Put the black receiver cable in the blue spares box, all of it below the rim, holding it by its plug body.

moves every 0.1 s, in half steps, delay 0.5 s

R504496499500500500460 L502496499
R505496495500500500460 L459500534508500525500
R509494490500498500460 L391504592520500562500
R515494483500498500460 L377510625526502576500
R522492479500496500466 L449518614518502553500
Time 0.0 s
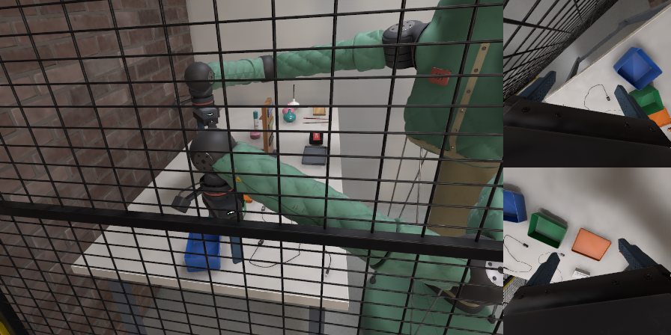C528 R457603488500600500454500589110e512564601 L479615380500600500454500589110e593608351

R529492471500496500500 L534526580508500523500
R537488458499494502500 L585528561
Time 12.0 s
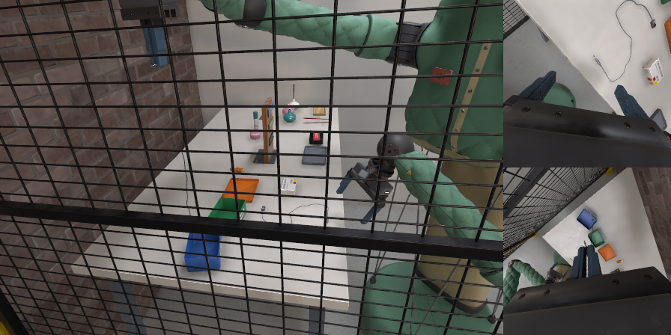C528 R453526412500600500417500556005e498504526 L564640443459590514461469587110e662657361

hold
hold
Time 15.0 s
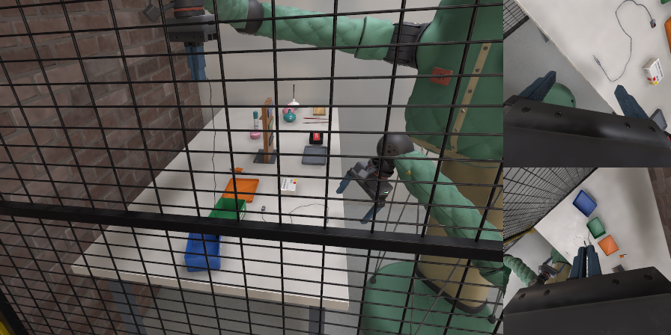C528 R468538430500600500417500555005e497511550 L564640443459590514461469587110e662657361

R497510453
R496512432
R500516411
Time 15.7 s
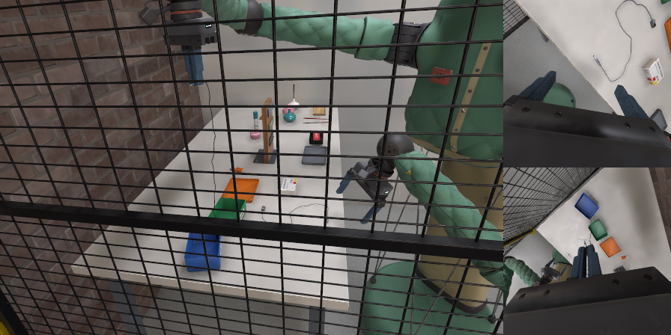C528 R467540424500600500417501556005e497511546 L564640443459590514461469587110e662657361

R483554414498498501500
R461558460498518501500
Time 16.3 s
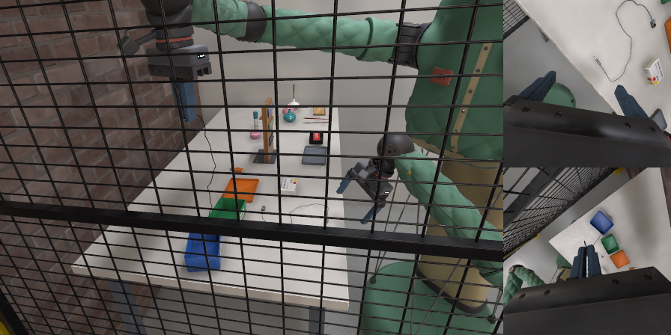C528 R466550391500600500416500554005e497513515 L564640442459590514461469587110e661658361

R471552625498590499500e487528596
R494560609500582500500
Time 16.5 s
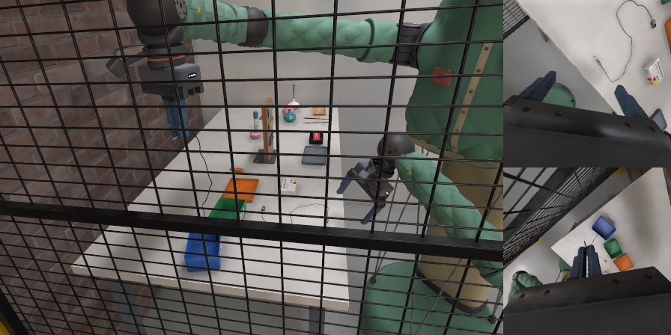C528 R462556388500600500421500561005e498516509 L564640442459590514461469587110e661658361

R514562583500566500500
R523568558501554498500
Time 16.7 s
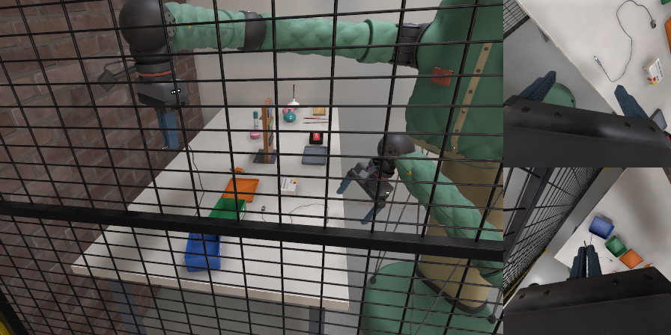C528 R455563395499600500439499580005e497519512 L564640442459590514461469587110e662658361

R522566541501546498500
R515568527500548500500
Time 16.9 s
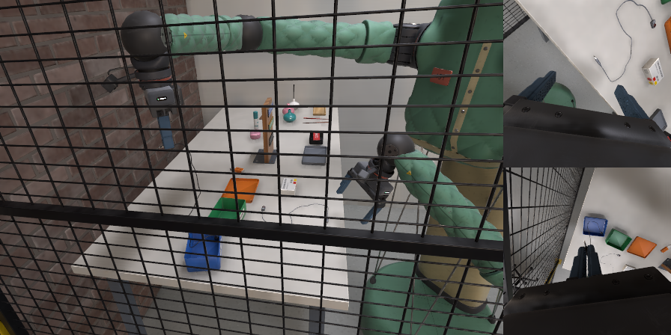C528 R450568408500600500469500595005e495522524 L564640442459590514461469587110e662658361

R505566518500552500500 L502498499
R492562508500556500500
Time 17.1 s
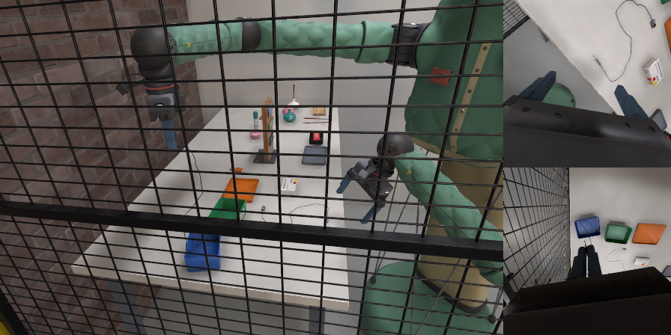C528 R450575418499600500496500600005e494524535 L564640443459590514461469587110e662657361

R479562502500562500500
R466562497500568500500e495530465
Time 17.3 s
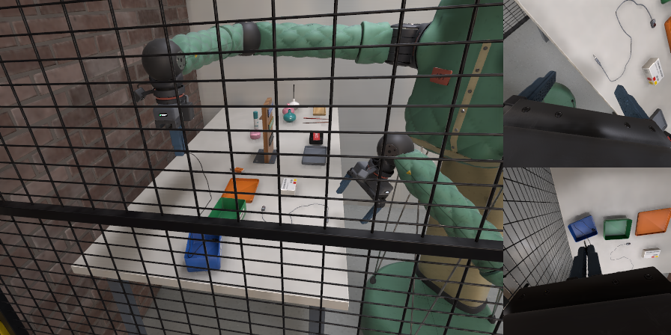C528 R452582424500600500514500599005e494527543 L564640443459590514461469587110e662658361

R462564494500570500500
R461564491501568502500
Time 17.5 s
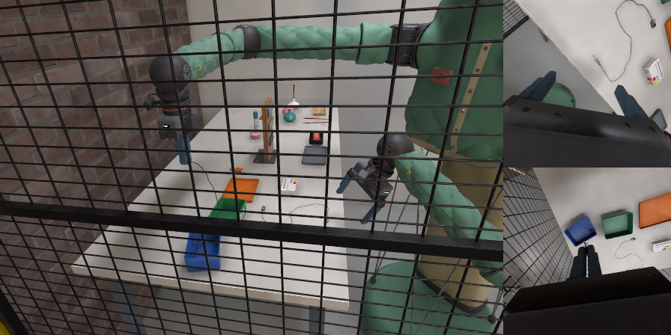C528 R453589427499600500531500595005e494530547 L564640443459590514461469587110e662658361

R463566490499568502500
R475566487499562502500
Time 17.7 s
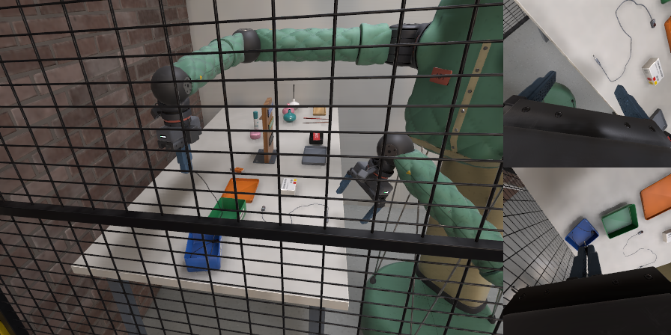C528 R451596427500600500550500587005e494533547 L564640443459590514461469587110e662658361

R485566485499558502500
R504566485500550500500
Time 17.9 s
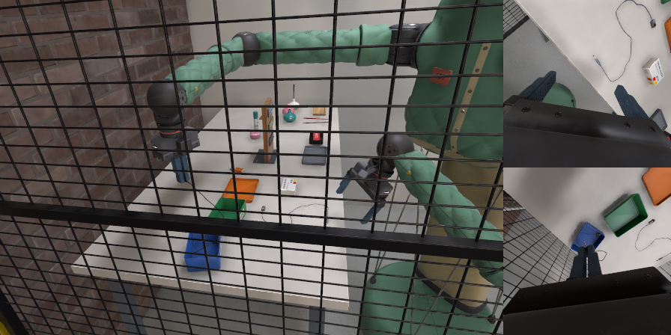C528 R447603427500600500569500572005e493536546 L564640443459590514461469587110e662658361

R521568483500546500500
R543568481499538502500
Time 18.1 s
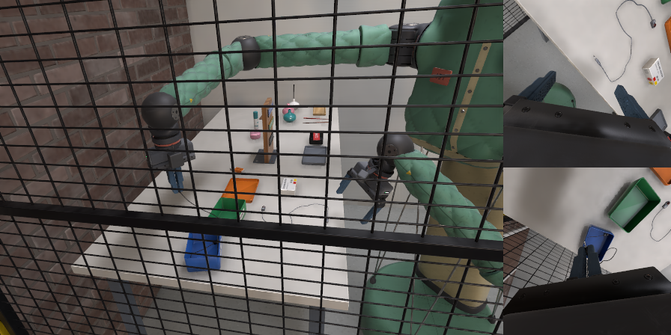C528 R443610426500600501585500553005e493539543 L564640443459590514461469587110e662658361

R557564483499532502500
R563560484500528500500e502532480
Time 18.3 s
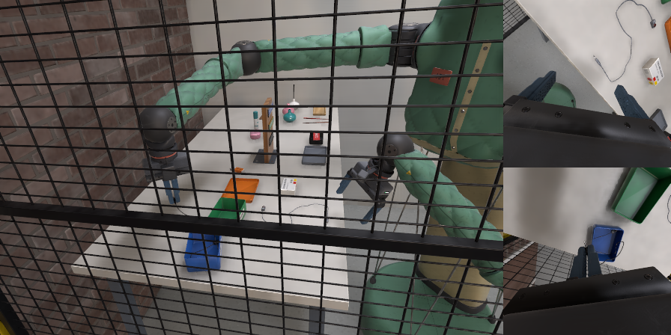C528 R440617425500600500594500533005e493543540 L564640443459590514461469587110e662658361

R561558488500526500500
R550552491500524500500
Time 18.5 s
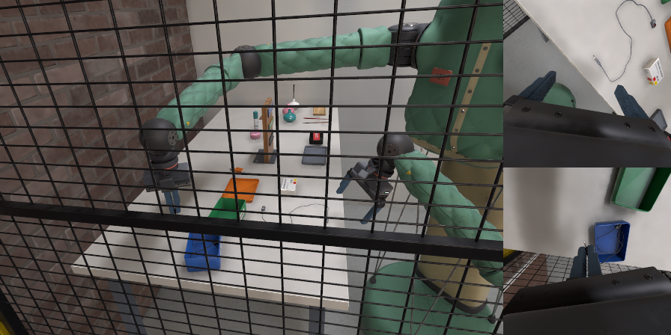C528 R441625423501600500599499515005e493546537 L564640443459590514461469587110e662658361

R536546498500524500500
R515540504500524500500
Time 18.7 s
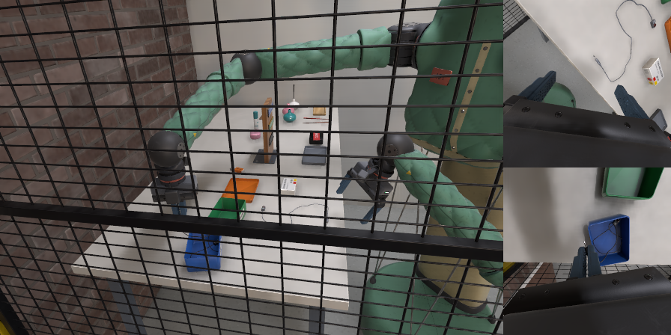C528 R445632421500600500600500502005e493550536 L564640443459590514461469587110e662658361

R500534508500524500500
R487530511500524500500
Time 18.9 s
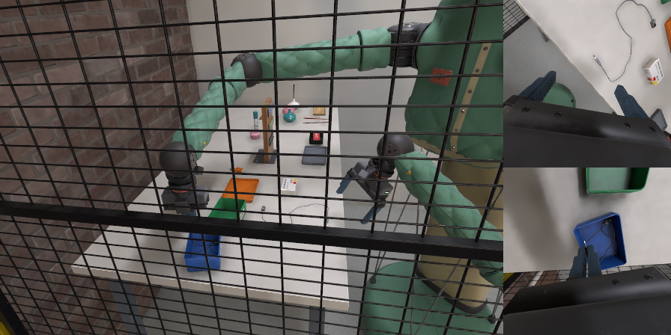C528 R452638420500600500600500492005e493553536 L564640443459590514461469587110e662658361

R482528512500524500500
R487516509500516500500
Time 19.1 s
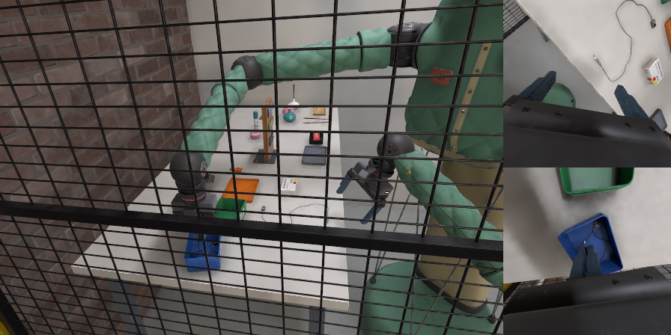C528 R456644419500600500599500484005e493555536 L564640443459590514461469587110e662658361

hold
hold
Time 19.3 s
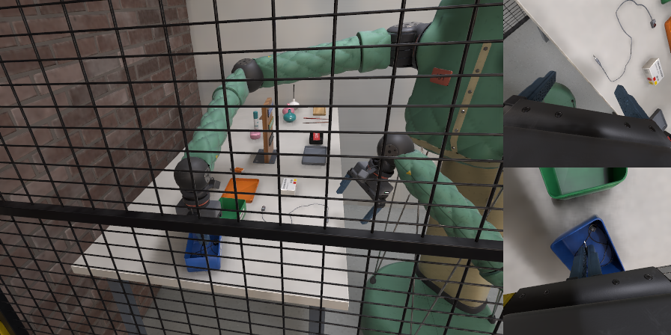C528 R457648420500600500597500475005e494557536 L564640443459590514461469587110e662658361

hold
hold
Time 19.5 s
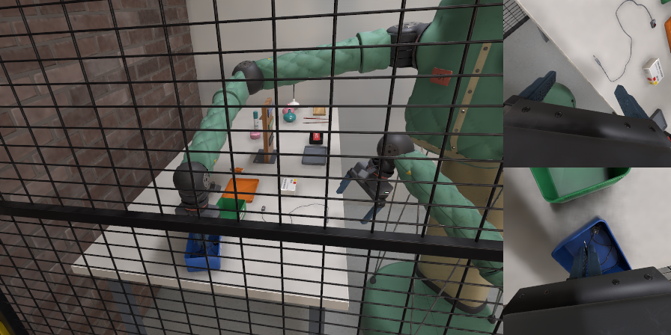C528 R455652421500600501594500467005e494559536 L564640443459590514461469587110e662658361

hold
R499498502
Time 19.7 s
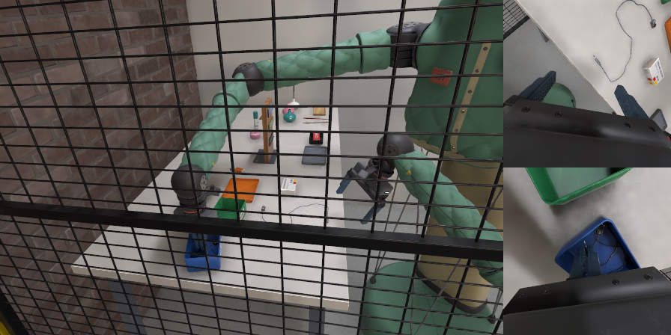C528 R454653421501600500593500462005e494561536 L564640443459590514461469587110e662658361

hold
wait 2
R502496501500500500511
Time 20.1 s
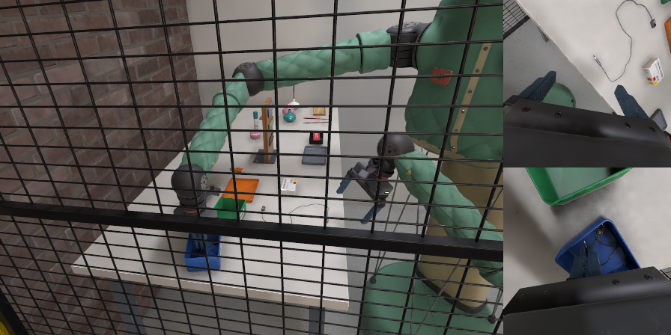C528 R454653422500600500593500462005e494561536 L564640443459590514461469587110e662658361

hold
hold
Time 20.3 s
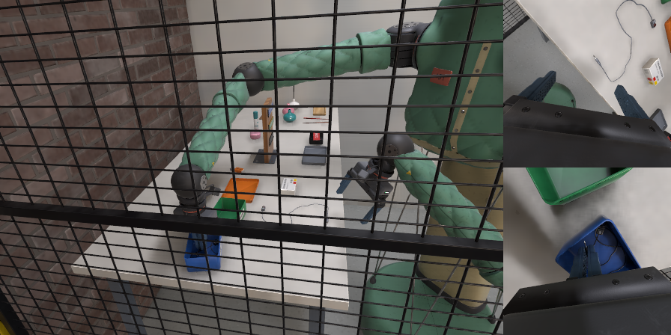C528 R454653422500600500593500462005e494561536 L564640443459590514461469587110e662658361

R502496499
hold
R502492499
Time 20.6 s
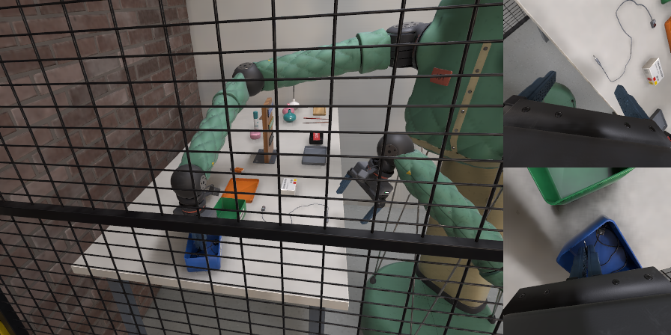C528 R454653422500600500593500462005e494561536 L564640443459590514461469587110e662658361

R502486501
R502474501
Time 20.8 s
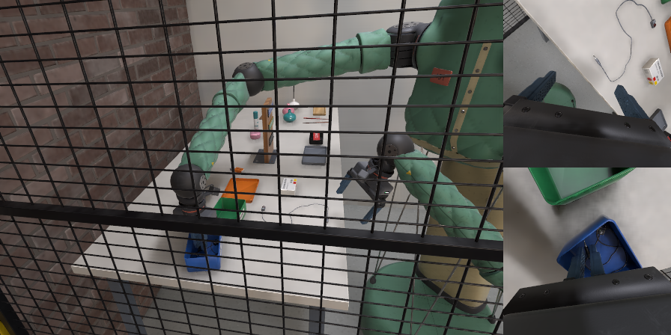C528 R454653422501600500593500462016e494561536 L564640443459590514461469587110e662658361

R502458501
R502440499
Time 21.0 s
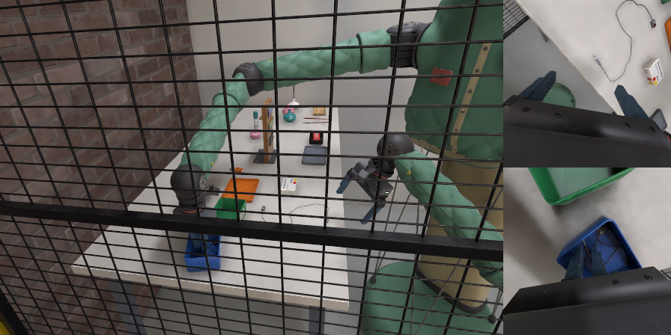C528 R454653422501600500593500462016e494561536 L564640443459590514461469587110e662658361

R504422499
R504408499
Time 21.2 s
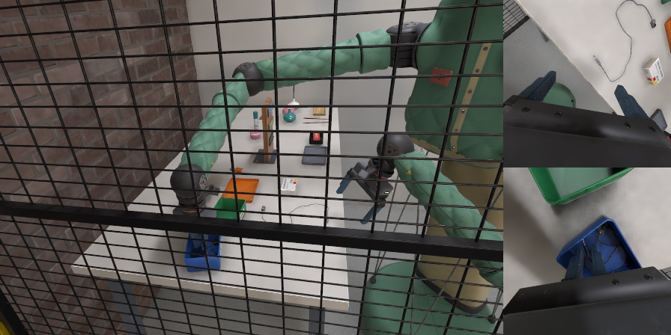C528 R454653422501600500593500462016e494561536 L564640443459590514461469587110e662658361

R502396499e497454497
R502396499
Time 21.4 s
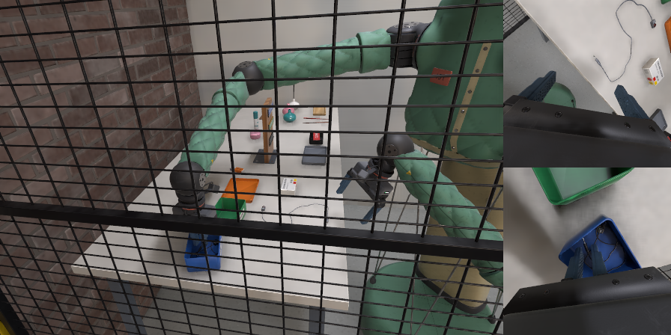C528 R454650422501600500593500463016e494560536 L564640443459590514461469587110e662658361

R502404501
R502424501
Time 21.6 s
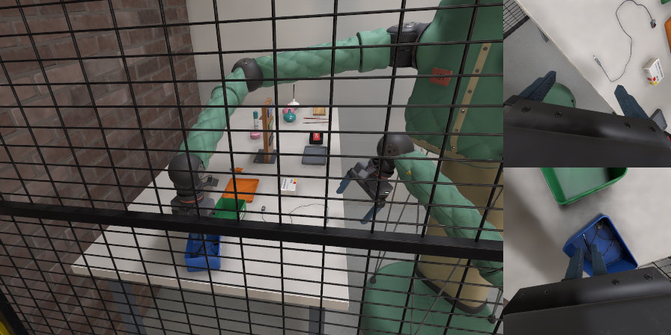C528 R454644422500600500593500463016e494557537 L564640443459590514461469587110e662658361

R502452501
R502478499
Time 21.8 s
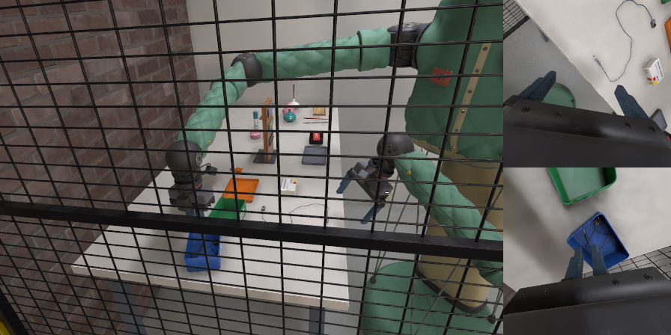C528 R454634422500600500593500462016e493553539 L564640443459590514461469587110e662658361

hold
hold
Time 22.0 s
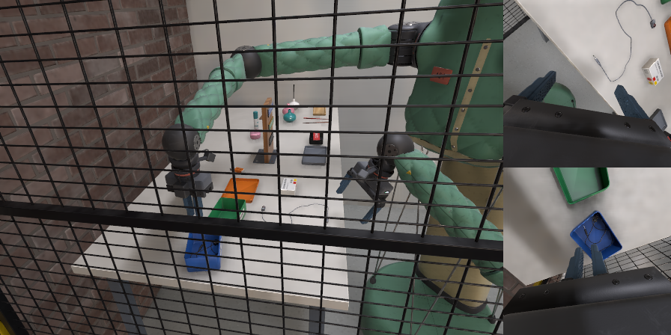C528 R454624422500600500593500462016e493547540 L564640443459590514461469587110e662657361

hold
hold
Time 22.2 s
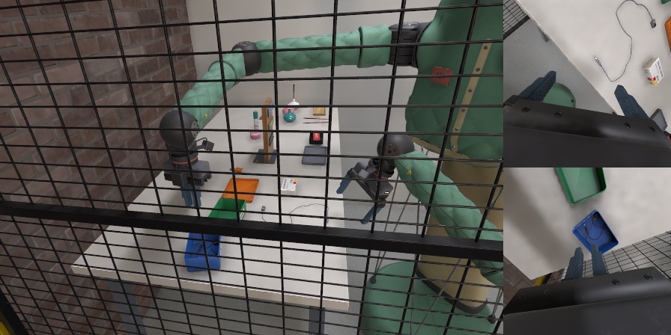C528 R454617422500600500593500462016e493544541 L564640443459590514461469587110e662657361

hold
hold
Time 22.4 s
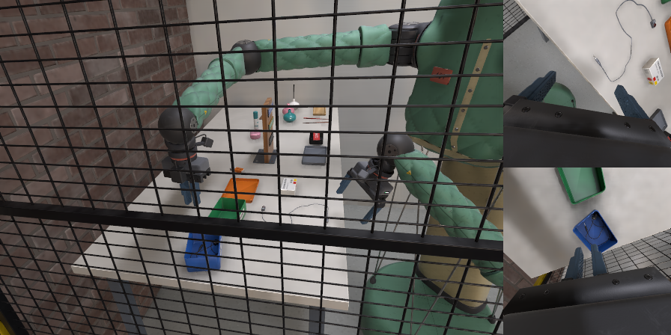C528 R454616422501600500593500462016e493543541 L564640443459590514461469587110e662657361

hold
hold
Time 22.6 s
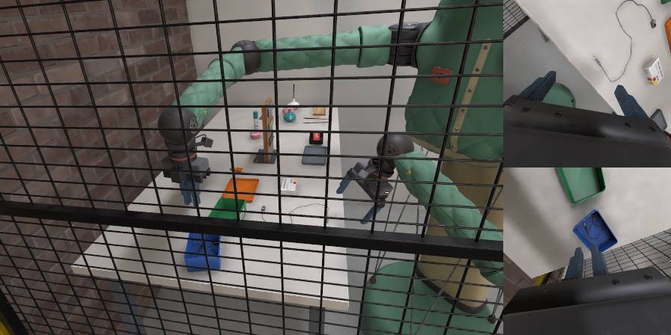C528 R453616422501600500593500462016e493543541 L564640443459590514461469587110e662657361

hold
hold
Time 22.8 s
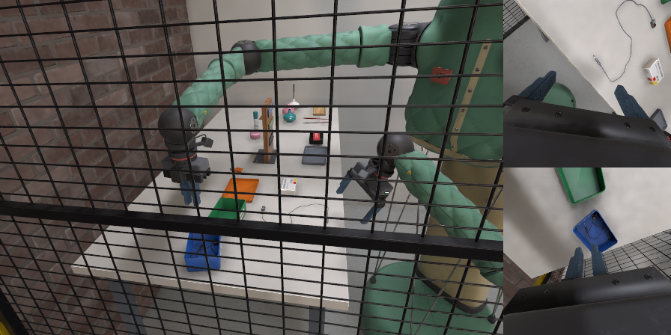C528 R454616422501600500593500462016e493543541 L564640443459590514461469587110e662657361

hold
hold
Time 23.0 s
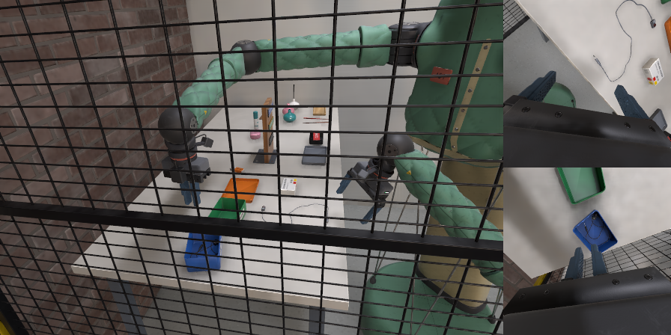C528 R454616422501600500593500462016e493543541 L564640443459590514461469587110e662657361

hold
hold
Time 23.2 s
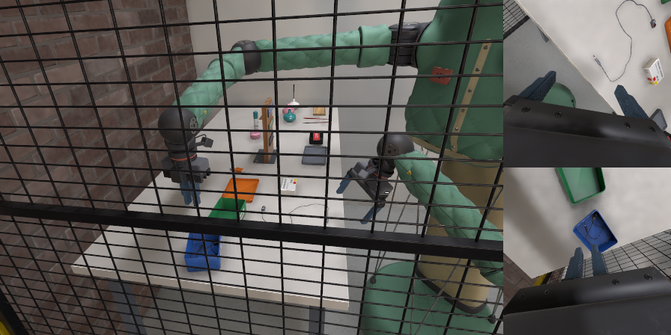C528 R454616422501600500593500462016e493543541 L564640443459590514461469587110e662657361

hold
hold
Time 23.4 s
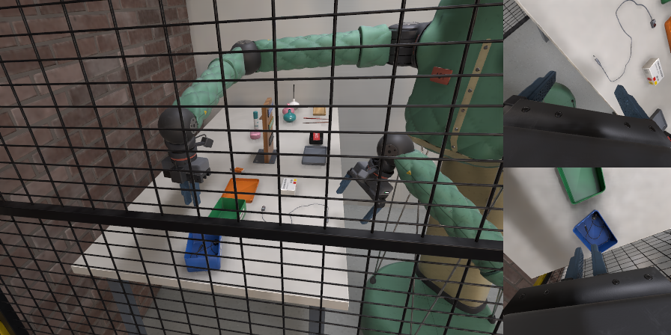C528 R454616422501600500593500462016e493543541 L564640443459590514461469587110e662657361

hold
hold
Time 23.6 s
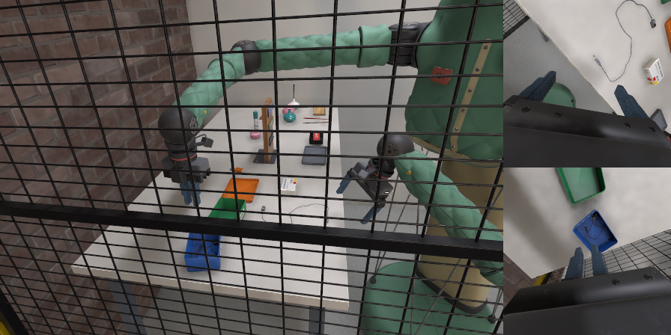C528 R454616422501600500593500462016e493543541 L564640443459590514461469587110e662657361

hold
hold
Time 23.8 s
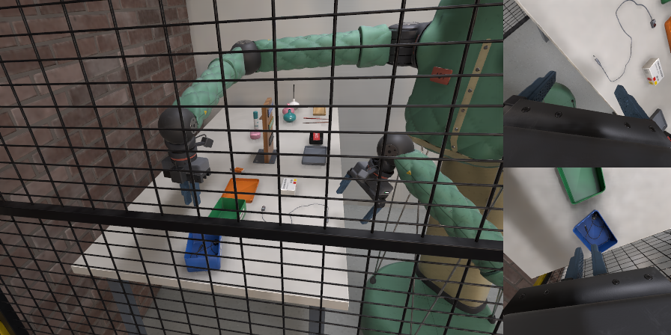C528 R454616422501600500593500462016e493543541 L564640443459590514461469587110e662657361

done
